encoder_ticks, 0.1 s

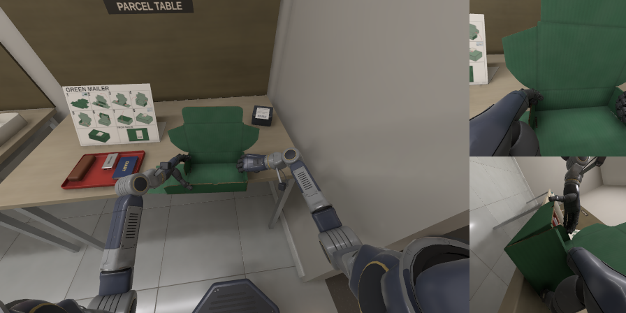R joints 33 35 -43 67 78 -67 -102, 576 -103 842, 46 28 -85, -2 95 30, 3, tips 13 38 122, 19 56 123, 5 57 124, -13 58 122, -29 62 110. L joints 41 19 -41 96 41 -60 18, 547 126 900, 14 -63 -77, -99 -10 -10, 96, tips 15 26 115, 21 -119 116, 3 -120 116, -12 -121 113, -28 -116 94. Torso joints 588. Base. Head -6 47. Camera 104 -7 1450, 68 -8 -73, -11 -99 0
2425,2441,1560,2805,2940,1290,889,3,13,38,122,19,56,123,5,57,124,-13,58,122,-29,62,110,2517,2259,1578,3135,2511,1369,2249,96,15,26,115,21,-119,116,3,-120,116,-12,-121,113,-28,-116,94,588,0,0,2048,1975,2583

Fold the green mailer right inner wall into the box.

2411,2432,1571,2740,2985,1291,797,0,20,73,103,20,42,117,5,48,120,-12,53,119,-27,57,109,2511,2269,1579,3124,2514,1367,2259,96,15,27,115,21,-120,116,-5,-129,112,-7,-110,118,-29,-117,93,586,0,0,2048,1975,2583
